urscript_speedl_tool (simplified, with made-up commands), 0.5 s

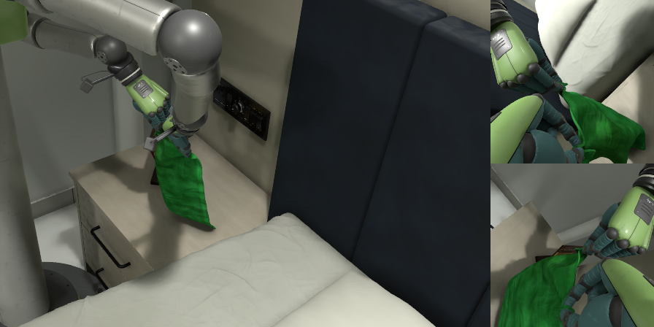R -71 818 1090, 30 93 22, -60 1 80, 0, tips 17 39 123, 18 55 124, 7 45 63, -10 43 56, -22 42 51. L -150 817 1185, 26 93 26, -70 -1 72, 0, tips 15 -38 124, 17 -52 124, 7 -45 63, -10 -43 56, -22 -42 51. Camera 1577, 6 61 79, 100 -9 0

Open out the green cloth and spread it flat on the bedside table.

right: speedl(in_tool([-0.151, -0.010, -0.029, 0.03, -0.14, 0.03]), a=5)
right: rq_move(255)
right: set_thumb([0.000, 0.000, 0.000])
right: set_index([0.000, 0.000, 0.000])
right: set_middle([0.000, 0.000, 0.000])
right: set_ring([0.000, 0.000, 0.000])
right: set_little([0.000, 0.000, 0.000])
left: speedl(in_tool([-0.149, -0.024, -0.031, 0.00, -0.14, -0.04]), a=5)
left: rq_move(255)
left: set_thumb([0.000, 0.000, 0.000])
left: set_index([0.000, 0.000, 0.000])
left: set_middle([0.000, 0.000, 0.000])
left: set_ring([0.000, 0.000, 0.000])
left: set_little([0.000, 0.000, 0.000])
